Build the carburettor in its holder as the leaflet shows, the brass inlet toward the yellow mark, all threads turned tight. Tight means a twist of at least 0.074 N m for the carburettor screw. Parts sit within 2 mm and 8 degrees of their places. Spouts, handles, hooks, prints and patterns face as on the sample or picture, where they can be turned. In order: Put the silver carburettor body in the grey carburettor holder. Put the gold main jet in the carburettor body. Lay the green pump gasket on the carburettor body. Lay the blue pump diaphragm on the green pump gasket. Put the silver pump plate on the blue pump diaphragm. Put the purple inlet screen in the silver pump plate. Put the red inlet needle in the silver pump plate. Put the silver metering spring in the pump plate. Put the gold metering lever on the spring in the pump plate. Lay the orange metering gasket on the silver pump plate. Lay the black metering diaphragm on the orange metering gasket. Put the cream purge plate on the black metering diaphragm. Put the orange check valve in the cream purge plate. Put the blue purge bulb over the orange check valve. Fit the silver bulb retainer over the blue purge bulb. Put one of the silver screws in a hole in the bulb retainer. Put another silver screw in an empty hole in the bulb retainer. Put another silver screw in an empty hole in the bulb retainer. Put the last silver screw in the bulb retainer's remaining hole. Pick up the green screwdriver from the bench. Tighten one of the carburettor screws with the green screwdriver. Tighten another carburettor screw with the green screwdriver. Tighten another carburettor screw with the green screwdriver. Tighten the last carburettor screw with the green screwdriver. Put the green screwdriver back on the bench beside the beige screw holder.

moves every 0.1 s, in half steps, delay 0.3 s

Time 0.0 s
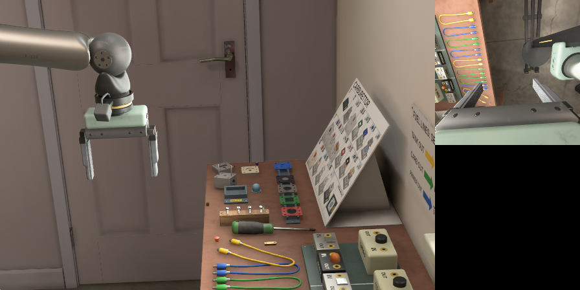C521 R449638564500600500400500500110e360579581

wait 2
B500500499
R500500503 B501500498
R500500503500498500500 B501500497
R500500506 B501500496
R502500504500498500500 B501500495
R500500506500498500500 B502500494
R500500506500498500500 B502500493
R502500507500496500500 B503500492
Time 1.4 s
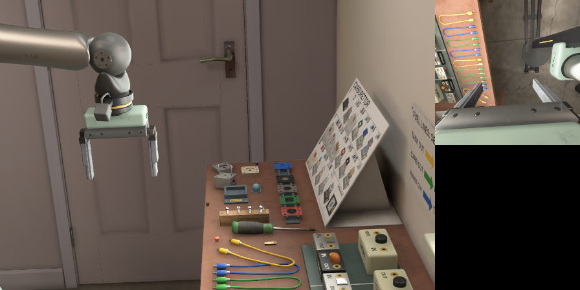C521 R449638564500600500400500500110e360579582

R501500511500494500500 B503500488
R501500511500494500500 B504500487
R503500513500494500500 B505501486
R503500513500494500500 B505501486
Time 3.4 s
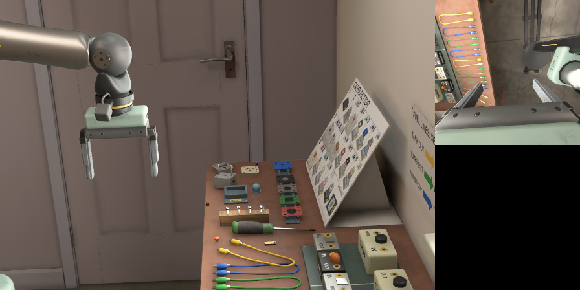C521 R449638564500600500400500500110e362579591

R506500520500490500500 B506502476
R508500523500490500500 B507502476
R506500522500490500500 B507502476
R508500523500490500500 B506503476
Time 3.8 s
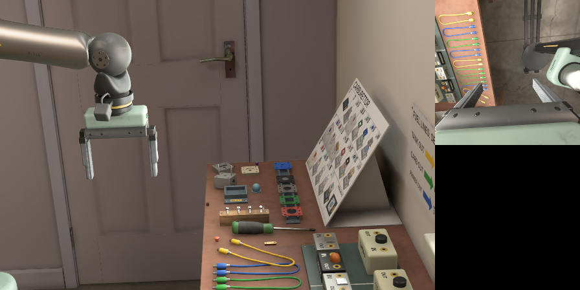C521 R449638564500600500400500501110e363579593

R507500522500490500500 B506503476
R509500522500490500500 B506503476
R511502525500490500500 B506503475
R506500523500490500500 B506502475
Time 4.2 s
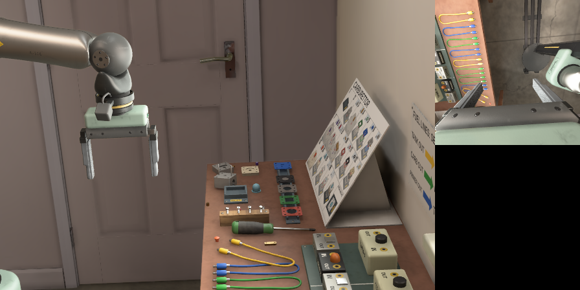C521 R449638565500600500400500500110e364579595

R509500521500490500500 B505503476
R509500523500492500500 B505504476
R509498523500492500500 B506503476
R513500523500490500500 B506503476
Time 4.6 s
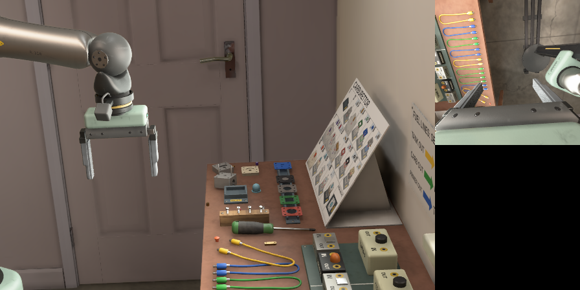C521 R449638565500600500400500500110e365579597

R510500522500490500500 B505503476
R508500524500490500500 B505503476
R512502524502490500500 B504503476
R509500523500492500500 B504503477
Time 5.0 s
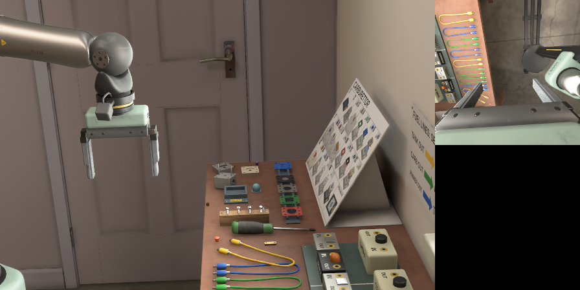C521 R449638565500600500400500500110e366579599

R509500521500492500500 B504503478
R512500521500490500500 B505504478
R510500521500490500500 B504504478
R508500523500492500500 B504503478
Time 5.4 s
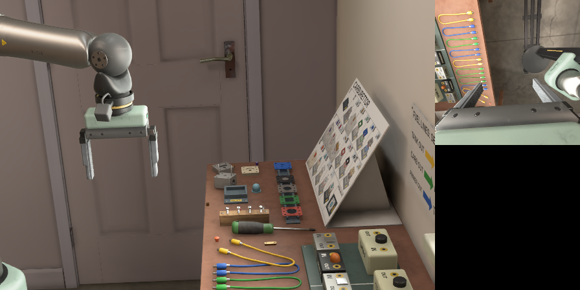C521 R449638564500600500400500501110e366579601

R509500520500492500500 B504502479
R511500520500492500500 B503503480
R508498520500492498500 B503503480
R510500520500492500500 B503503480
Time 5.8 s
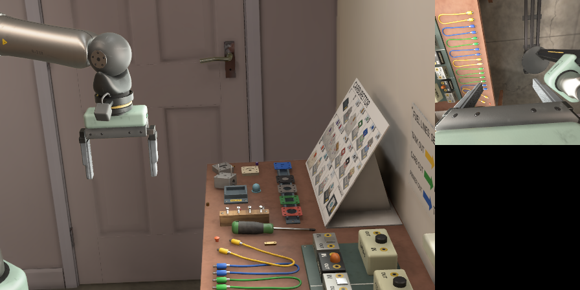C521 R449638564500600500400500500110e367579602

R512502520500492500500 B503503481
R509500518500494500500 B503503482
R509500518500494500500 B502503483
R509500518500494500500 B502502483
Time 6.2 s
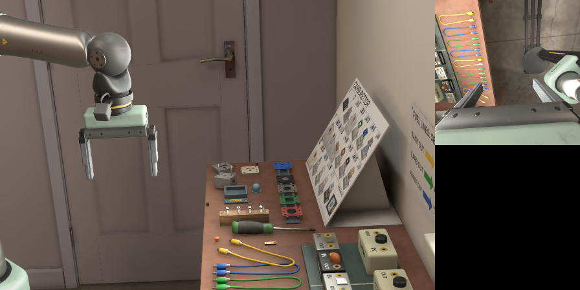C521 R449638564500600500400500500110e367579603

R509500517500494500500 B502502484
R509500517500494500500 B502502485
R506498516500494500500 B502502486
R507500513500494500500 B502502486
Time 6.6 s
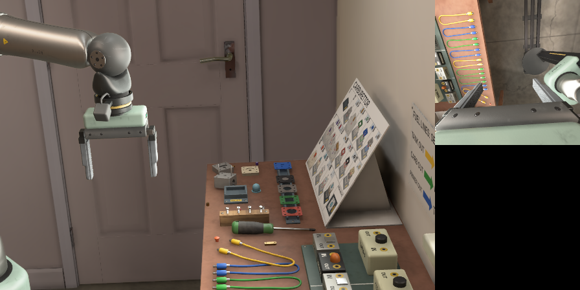C521 R449638564500600500400500501110e368579604

R506500513500494500500 B502502487
R508500513 B501502488
R506500513500496500500 B501502489
R506500511502496500500 B501502490
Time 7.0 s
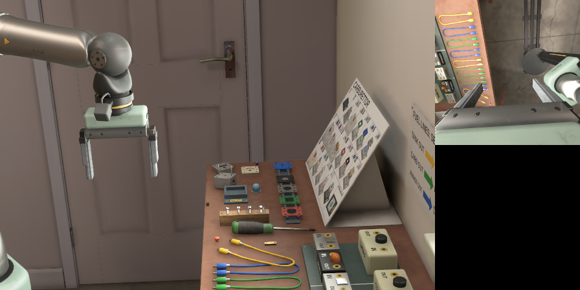C521 R449638564500600500400500501110e368579605

R506500511500496500500 B501501491
R506500509500496500500 B501501492
R505500507 B501501492
R501500506500498500500 B501501493
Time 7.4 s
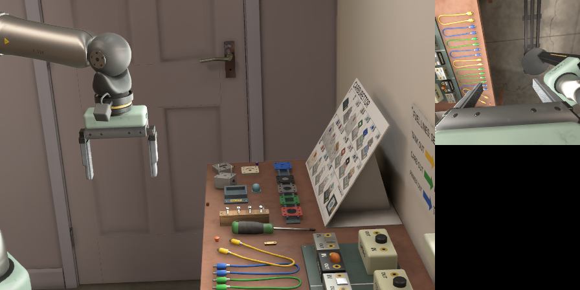C521 R449638564500600500400500501110e368579605

R503502506 B500501494
R501500506500498500500 B500501495
R503500504 B501500496
R503500504500498500500
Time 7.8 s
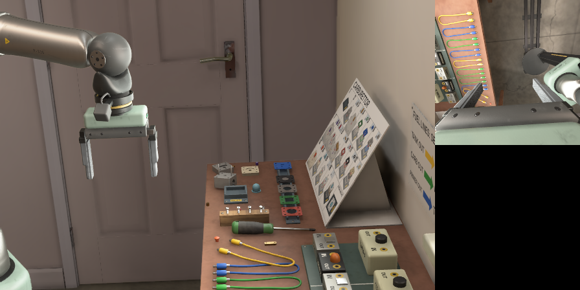C521 R449638564500600500400500501110e368579606

B500501499
hold
hold
hold
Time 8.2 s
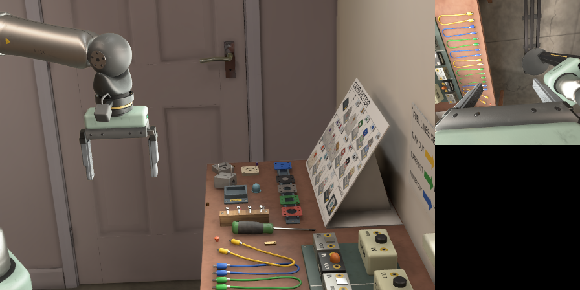C521 R449638564500600500400500501110e369579606

hold
hold
hold
hold
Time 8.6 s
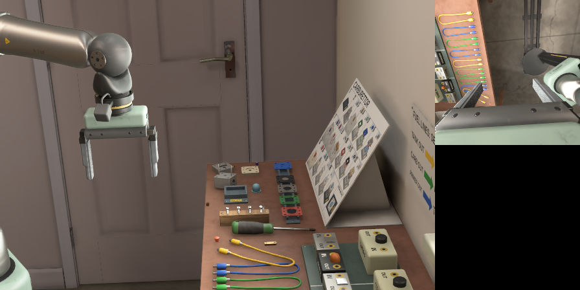C521 R449638564500600500400500501110e369579606

R500502500e500492500
Re500484500
Re500476500
Re502472500
Re502468500
Re502464500
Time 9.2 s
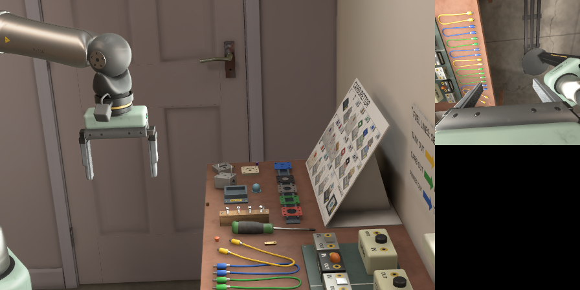C521 R449638564500600500400500501110e369578606

Re504462499
Re504462499
Re505462497
Re505462497
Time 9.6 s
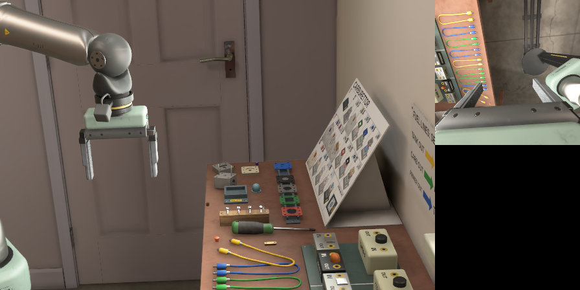C521 R449638564500600500400500501110e369571606

Re506466499
R500500500e506472499
Re504478499
R500498500e504482499
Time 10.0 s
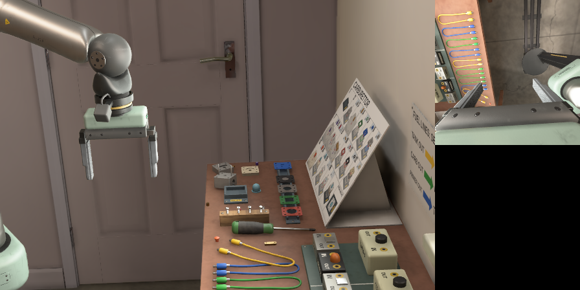C521 R449638564500600500400500501110e370562605

Re502488500
hold
hold
hold
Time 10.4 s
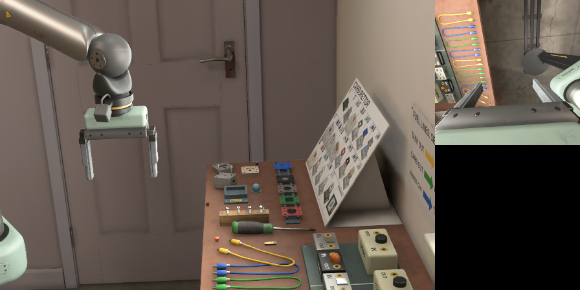C521 R449638564500600500400500501110e371557605

E510497
E536489
E568480
E593473
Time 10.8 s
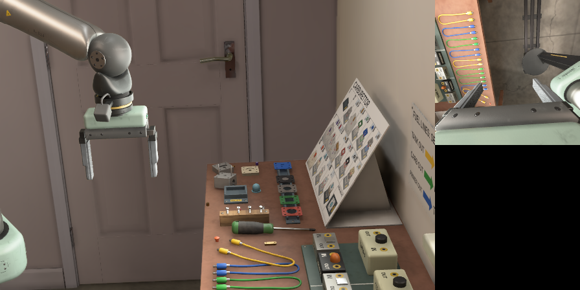C521 R449638564500600500400500501110e371556605

E600471
E586475
E555484
hold
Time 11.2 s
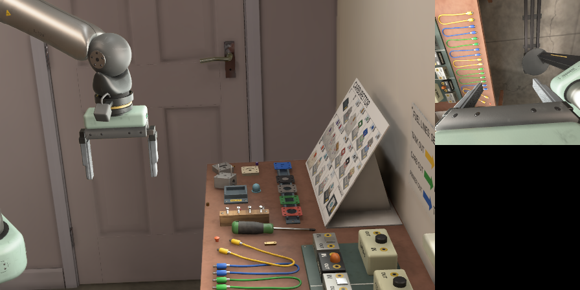C521 R449638564500600500400500501110e371556605

hold
hold
hold
hold
